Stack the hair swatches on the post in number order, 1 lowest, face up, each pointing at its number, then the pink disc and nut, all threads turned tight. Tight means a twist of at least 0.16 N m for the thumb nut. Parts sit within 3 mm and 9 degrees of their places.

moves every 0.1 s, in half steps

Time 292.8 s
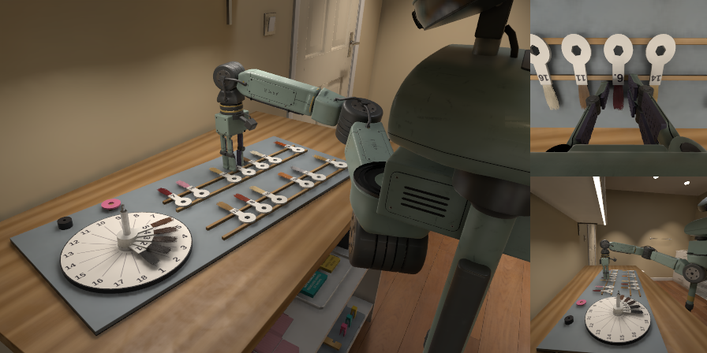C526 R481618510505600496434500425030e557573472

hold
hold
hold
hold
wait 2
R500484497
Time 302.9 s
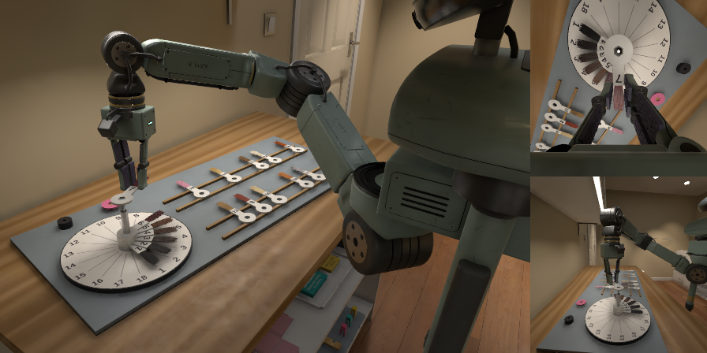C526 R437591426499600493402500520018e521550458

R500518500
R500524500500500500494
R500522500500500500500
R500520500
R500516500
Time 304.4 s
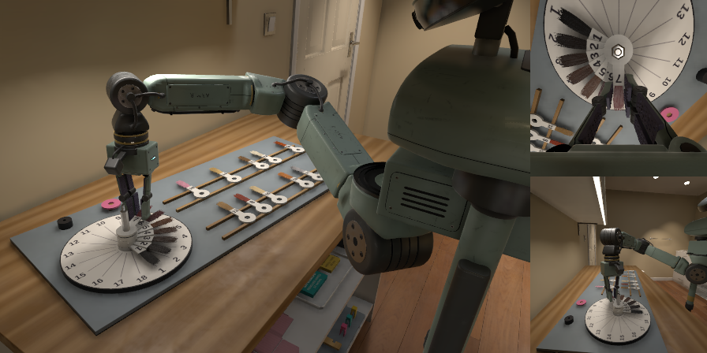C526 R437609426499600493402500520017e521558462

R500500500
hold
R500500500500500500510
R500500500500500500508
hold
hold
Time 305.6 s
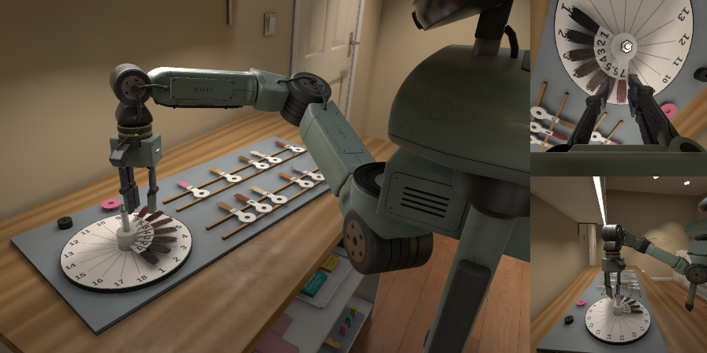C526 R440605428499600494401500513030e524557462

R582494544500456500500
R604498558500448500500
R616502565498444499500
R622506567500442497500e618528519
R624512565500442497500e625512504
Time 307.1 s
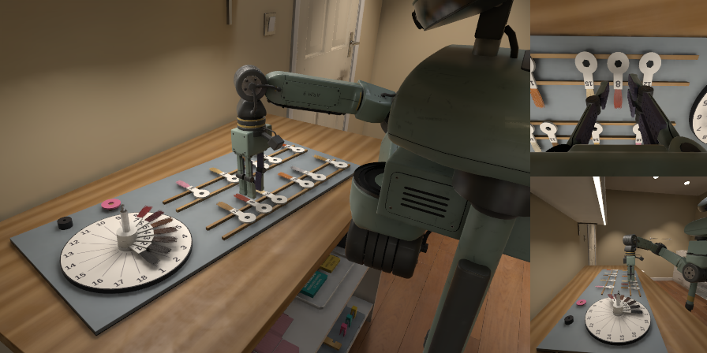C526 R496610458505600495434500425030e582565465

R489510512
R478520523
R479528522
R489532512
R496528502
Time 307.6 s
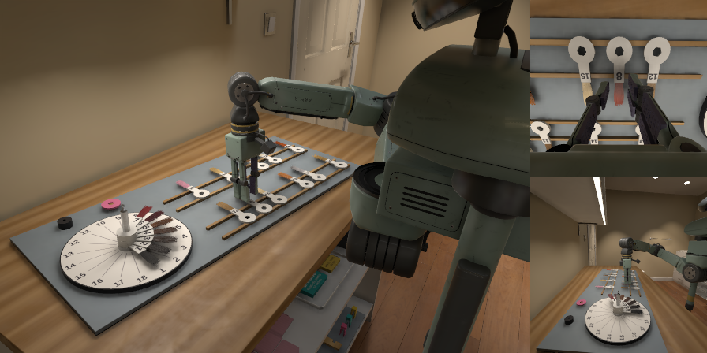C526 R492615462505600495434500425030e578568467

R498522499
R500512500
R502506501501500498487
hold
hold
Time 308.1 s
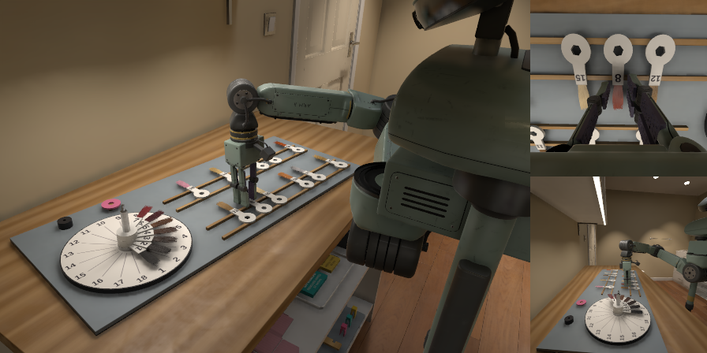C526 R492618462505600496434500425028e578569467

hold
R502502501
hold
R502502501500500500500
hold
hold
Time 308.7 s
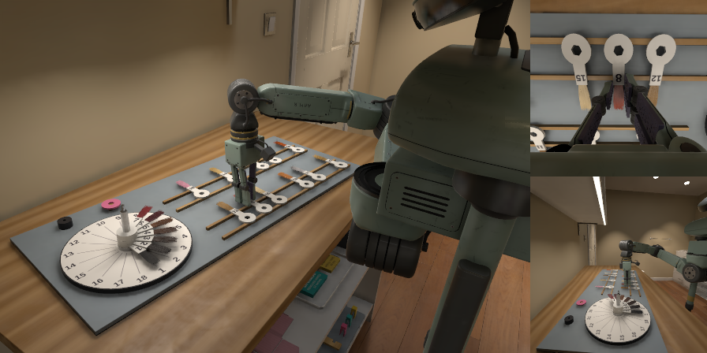C526 R492618462505600495434500425018e578569467

R498484499501502498500
R491464496501504498500
R469430482500512500500
R444406468500522500500e443434492
R416398449500530500500e414420488
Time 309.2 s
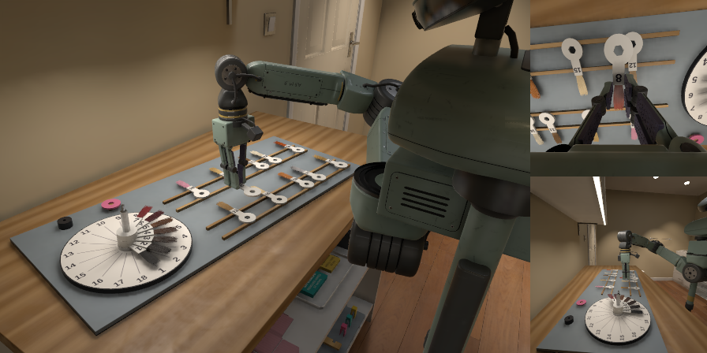C526 R486605459505600495427500431018e571560466

R392410437500534500500e392424484
R380440430502536501500e374460491
R377472428502538501500e373486492
R377492428499538502500e372496487
R377498428499538502500e373506480
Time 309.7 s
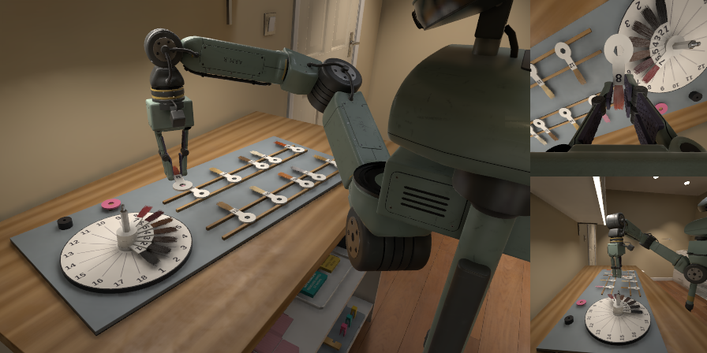C526 R454590440504600494409501459018e538550463

R389502434500536503500e389504472
R405504444500534503500
R433502460500526503500
R458502476502516501500e458508486
R480502490502508501500e480512497
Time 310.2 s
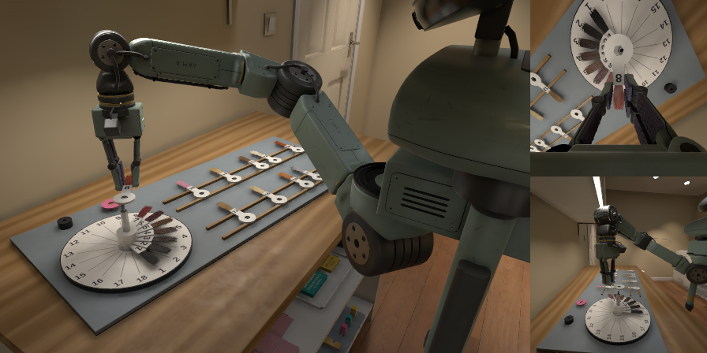C526 R432590426502600493401501485018e516550455

hold
R499502502
hold
hold
hold
hold
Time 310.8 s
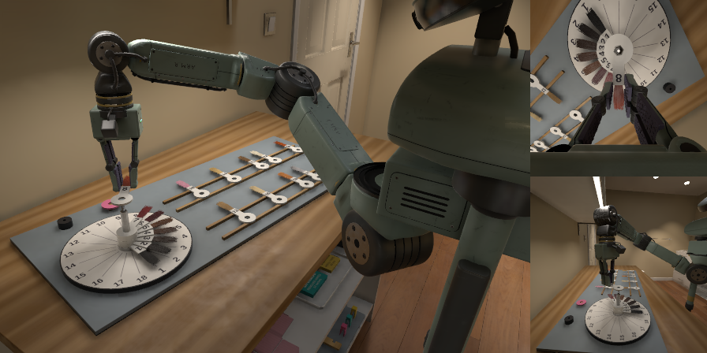C526 R432591427501600494401500485018e515551456

R500508500499500502493
R500518500
R502522501
R500522500500500500504
R500520500
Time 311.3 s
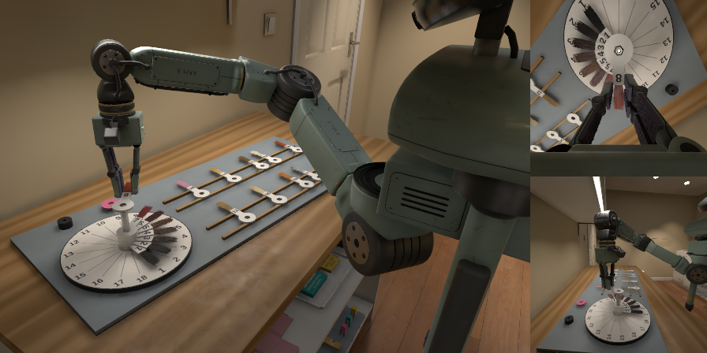C526 R432594427501600493401500485018e516553457

R500516500
R500516500
R500520500
R500530500
R500536500
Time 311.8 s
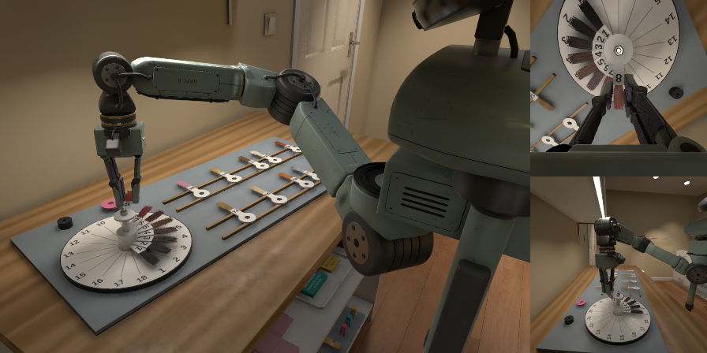C526 R432600427500600493401499485017e516556458

R500536500
R500530500
R500520500
R500512500
hold
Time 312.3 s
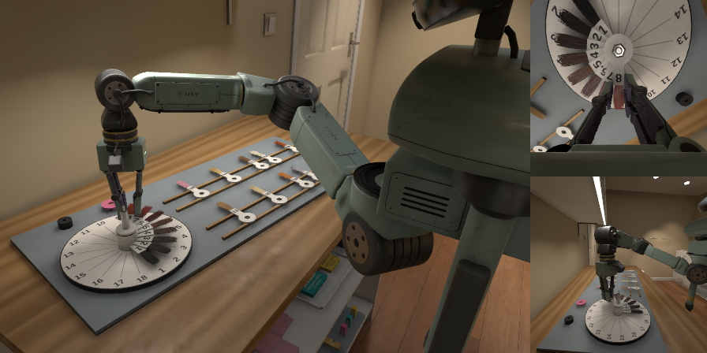C526 R432608427501600493401500485017e516559460

hold
hold
R500500500500500500510
R500500500500500500508
hold
hold
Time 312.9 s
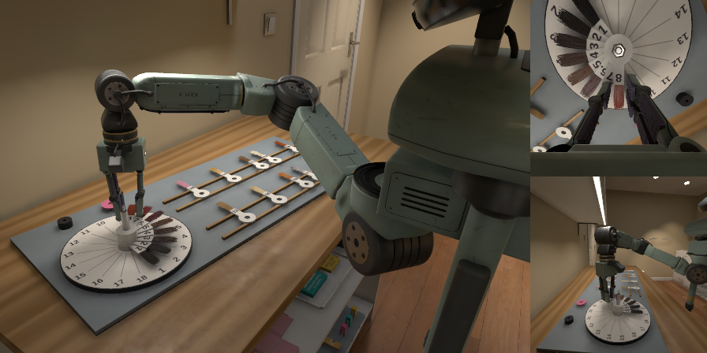C526 R432608427500600493401499485025e516559460

hold
hold
R503484502500502500505
R507472510500506500500
R520474527500520500500
R534486548500534500500
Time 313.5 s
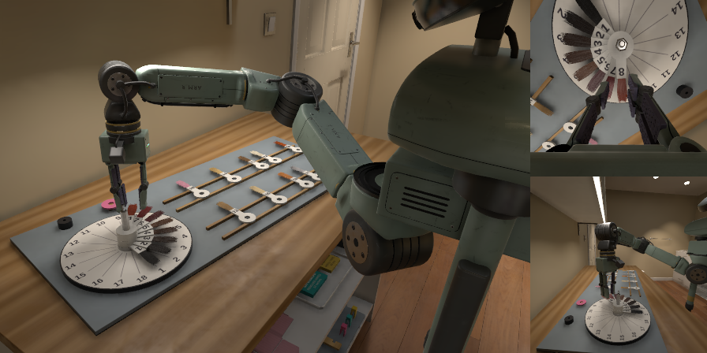C526 R434604429500600493400499493030e519557460

R552496574501546498500
R568502596501554498500e584512531
R575504604501556498500e592522531
R577506608501558498500
R578506609501558498500
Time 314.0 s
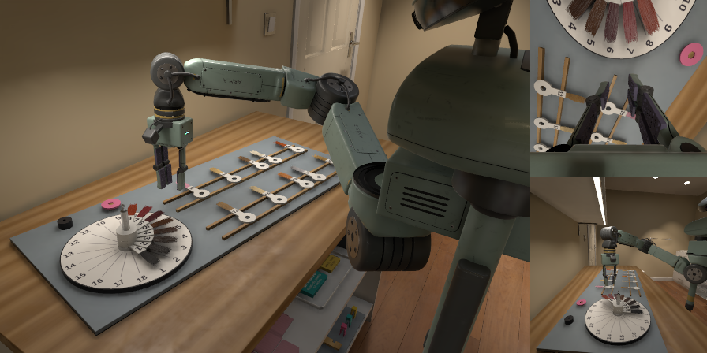C526 R452604454497600495409500541030e542558467

R578506609503558500500
R579508612504558498500
R578508609502558497500
R578506609500558497500
R578506609501558498500
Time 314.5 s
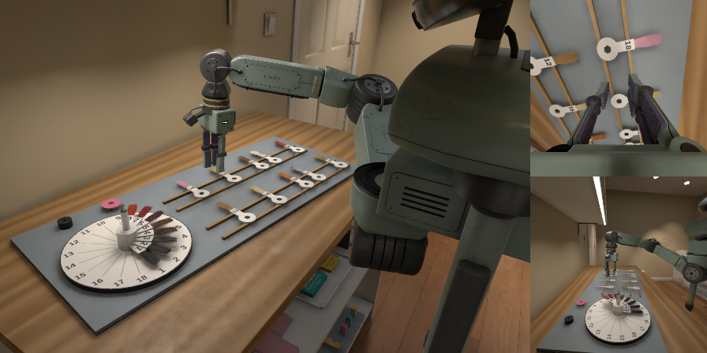C526 R473606484496600497444500583030e562558467

R578506609502558497500
R580506610502558497500
R577506608502558497500
R579508612501558498500
R577508610501558498500
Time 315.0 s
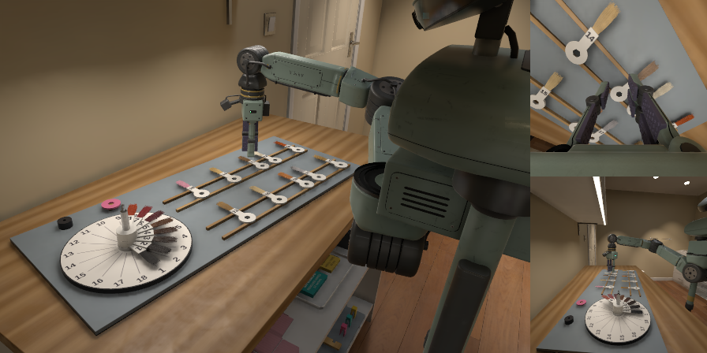C526 R494607514498600499495501600030e571559466

R579506612502558497500
R577506608502558497500
R574506605501556498500
R570506600501556498500
R558506583501550498500
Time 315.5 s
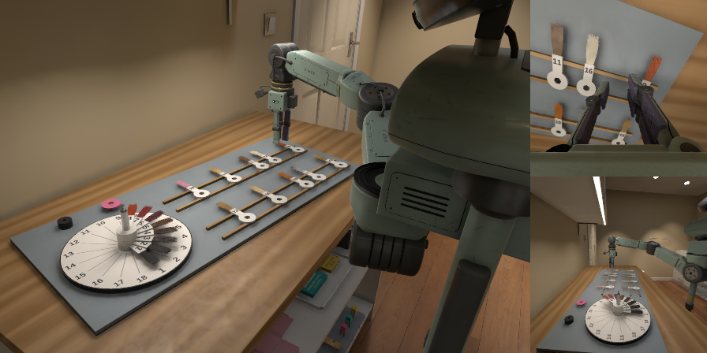C526 R515609543499600499548501588030e564563469

R538504559502538497500
R521502536502524497500
R507500518501512498500
R499500504
hold
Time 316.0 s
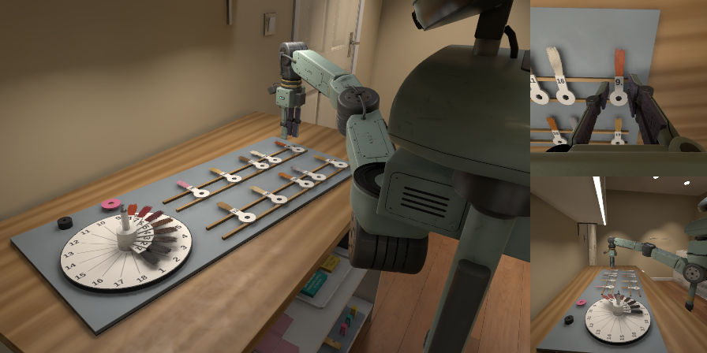C526 R522610552500600499565501576030e555566470

hold
hold
R499508502
R500518503
R500530503500502500500
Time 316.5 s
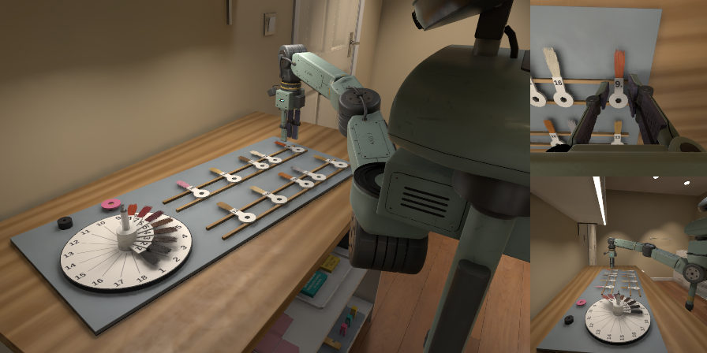C526 R521612552500600500565500576030e556567470

R500534500
R500528500
R500520500
R500510500
R500506500502500501487
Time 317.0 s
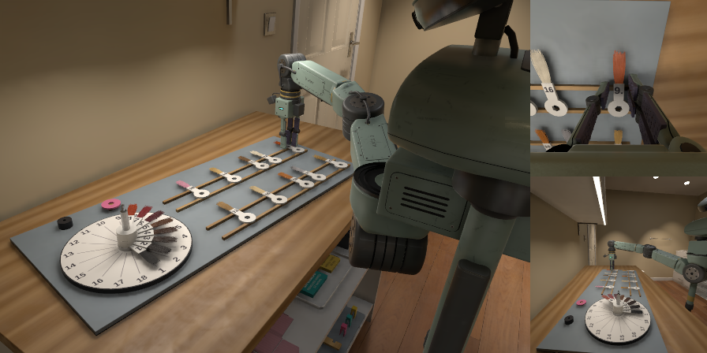C526 R521618552500600500565500576030e558569471

hold
R500500500500500500500
hold
R500500500500500500497
hold
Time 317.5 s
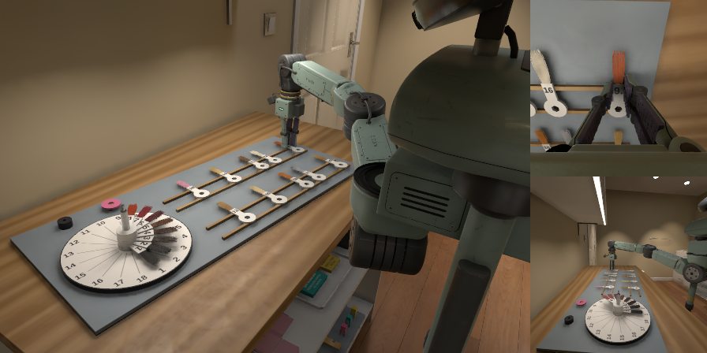C526 R521618552500600500565500576018e559569471

R500500500
R498500499500500500496
R500500500500500500509
hold
R500500500
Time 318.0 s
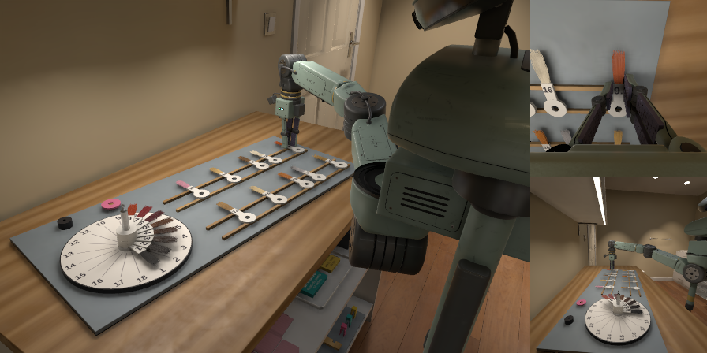C526 R522618552500600500566500576018e559569471

R497492498
R496474495
R488446483500502500500
R473416462500504500500
R454400435500506500500
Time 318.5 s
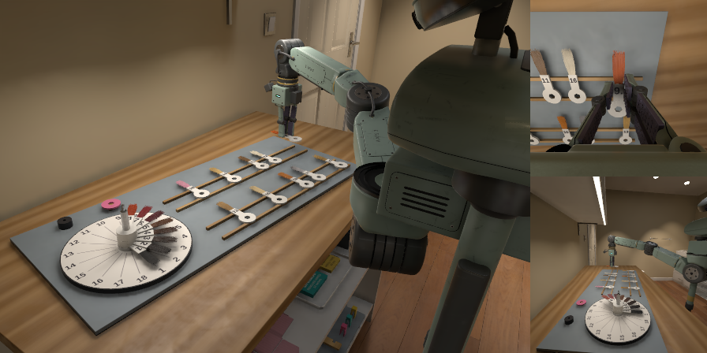C526 R518607548500600500567500575018e560563469

R437404410498508499500
R428428396498508499500
R418456389497508500500
R420484387497510500500
R420496387497510500500e508488493
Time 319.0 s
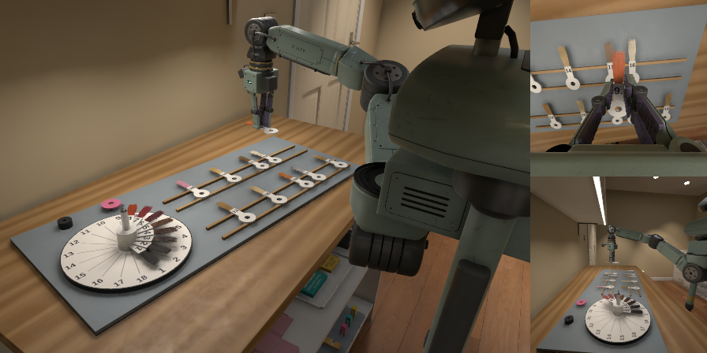C526 R497590517501600501573499568018e565550463

R420500387497508500500e498496499
R418502386497508500500e485508506
R416502385499508502500e475508506
R416502385499510502500e465500504
R415500384499510502500e453508510
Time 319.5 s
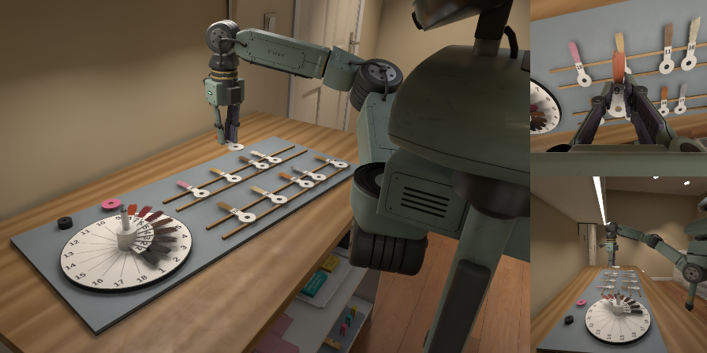C526 R475590487500600501578499562018e561549463

R417500388497508500500e444508508
R417502388497508500500e436496499
R418500386499508502500e430498497
R420500387499508502500e423510500
R418502386499510502500e414504491
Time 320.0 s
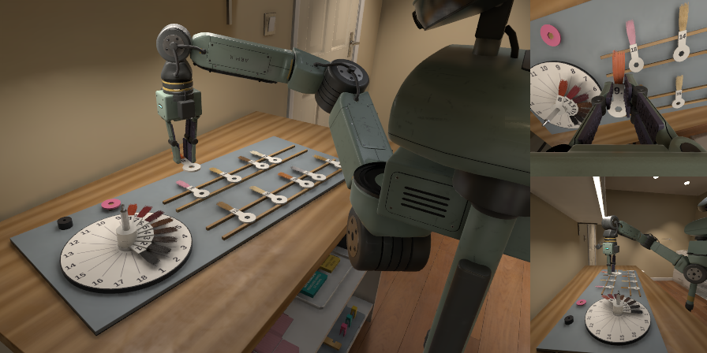C526 R453590456500600500583500556018e542550463

R417500388499510502500e411490478
R416498385499508502500e401506478
R422500391499508502500e402512474
R432504407500508500500e417504468
R450500427502508501500e438496469
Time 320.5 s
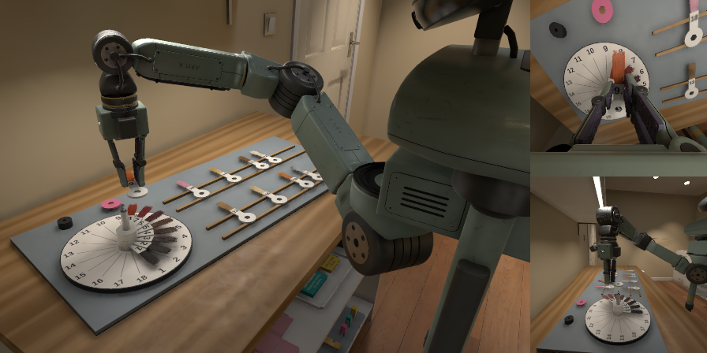C526 R432591427501600500587499549018e517551456

R464498451
R481498476499502502500
R492500491
hold
hold
hold
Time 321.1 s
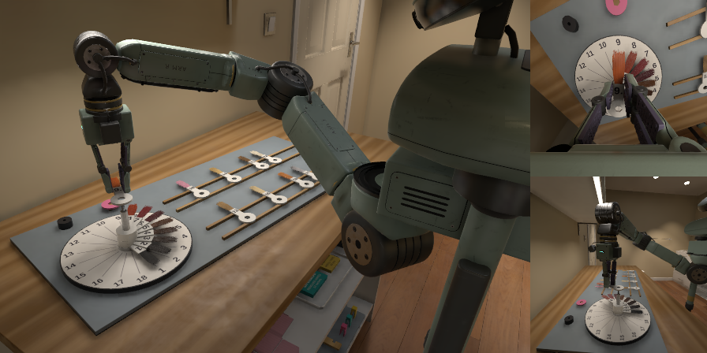C526 R429590423500600500588500547018e511550453

hold
R500508500500500500504
R501518498
R502524501
R502522501
R500518500
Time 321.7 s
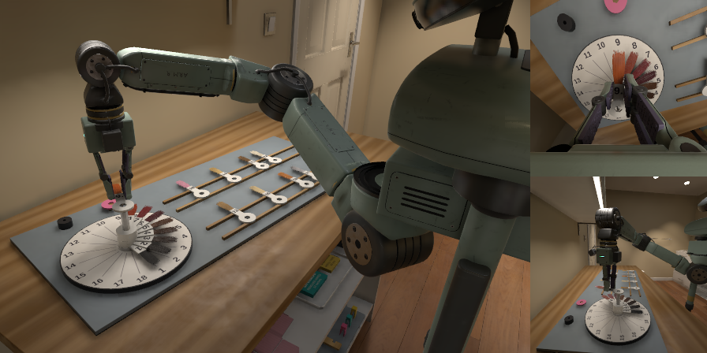C526 R429595423500600500588500547017e512552454

R498516499
R500518500
R500520500
R500528500
R500536500
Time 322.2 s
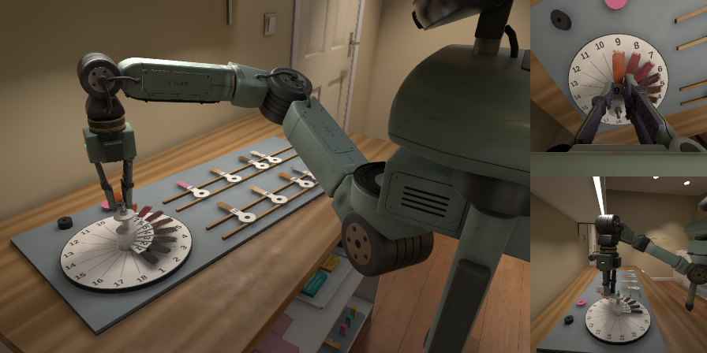C526 R429599423500600500588500547017e512554455

R500534500
R500524500
R500516500
R500510500
hold
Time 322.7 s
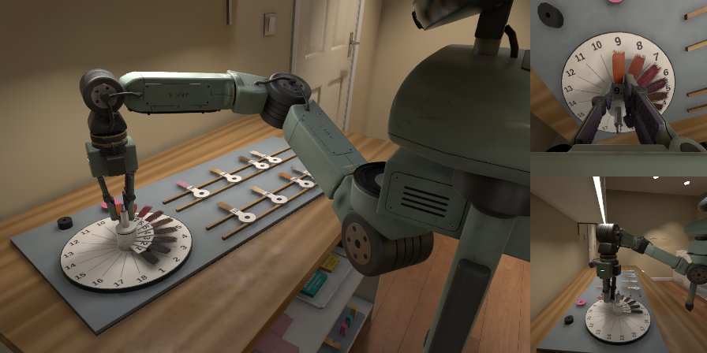C526 R429607423500600500588500547017e512557457

hold
hold
R500500500502500501510
R500500500502500501508
R500500500500500500500
hold
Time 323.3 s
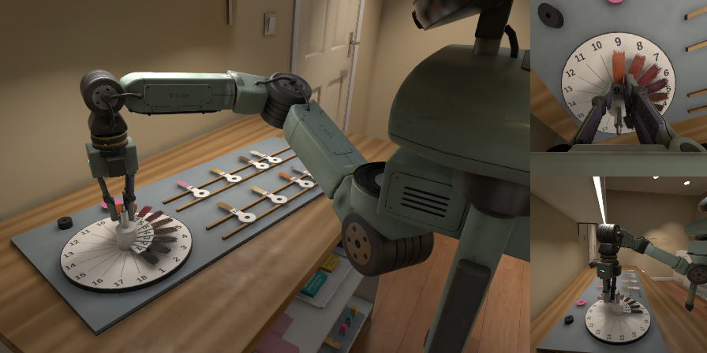C526 R429607423499600501588500547017e512557457

hold
hold
hold
hold
hold
hold
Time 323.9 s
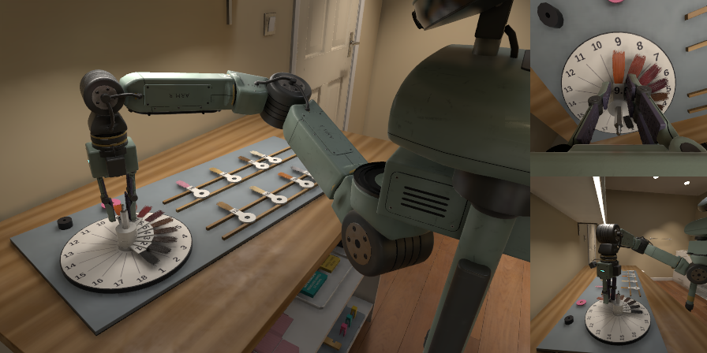C526 R429607423500600501588500547026e512557457

R503484502500500500504
R508472506
R526474519500496500500
R545486534498494499500
R568494553498492499500
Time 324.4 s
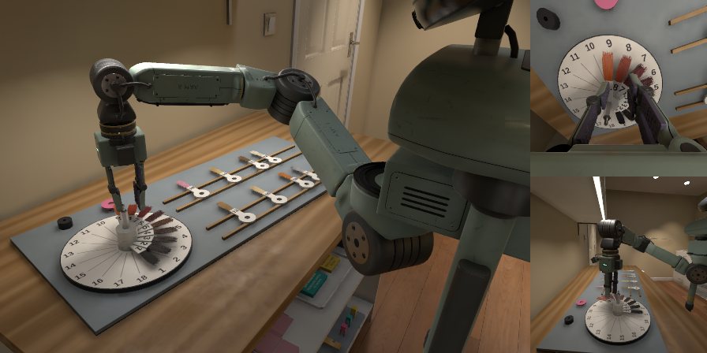C526 R434602427500600500587500549030e517555459

R587498568498490499500
R597500578497488498500
R598500579497488498500
R598502579497490498500e604526525
R601502578498490496500e604528518
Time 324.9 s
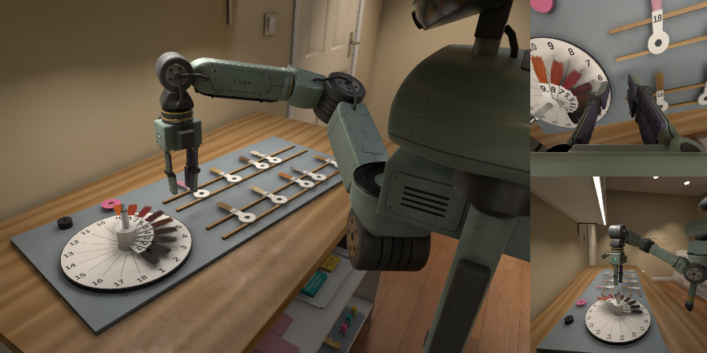C526 R456602444500600499582501557030e545559468

R602502581498490496500e600526510
R602502581498490496500
R600508580498488496500e601504488
R597512578500488497500e596496479
R601514578500490497500e590508480
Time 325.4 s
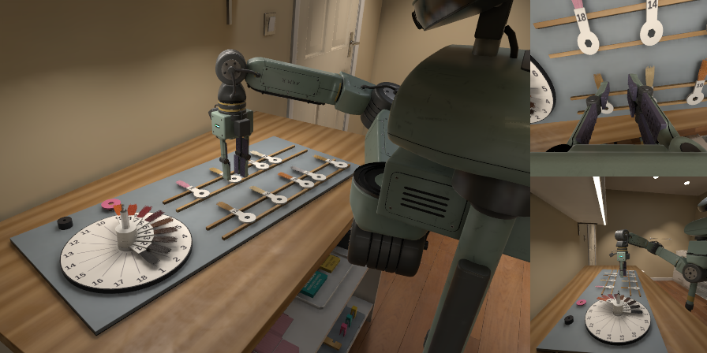C526 R484603466502600497576501565030e573563467

R600516577498490496500e583498472
R600520580498490496500e578496469
R597518578500490497500
R587516570498490499500
R574514558498490499500e538490476
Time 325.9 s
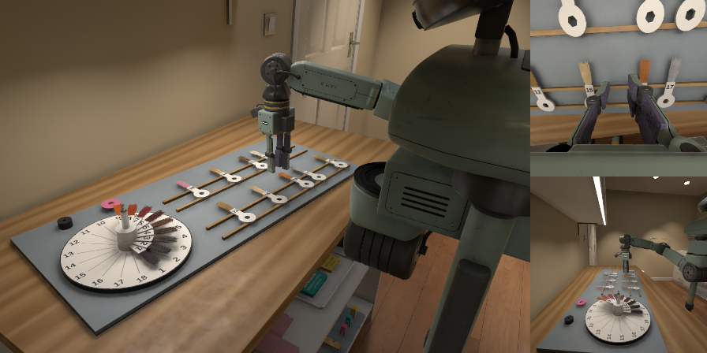C526 R512608489504600495569501572030e593566460

R553510542500492497500e527478478
R532504524
R513504512
hold
R500500500
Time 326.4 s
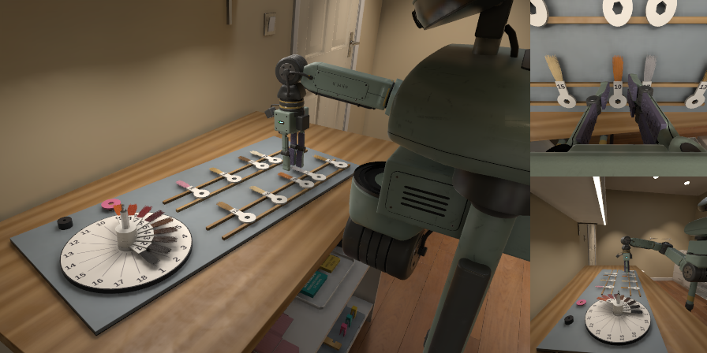C526 R521610495505600495566500575030e597563457

hold
hold
R498508499
R498520499500498500500
R498530499
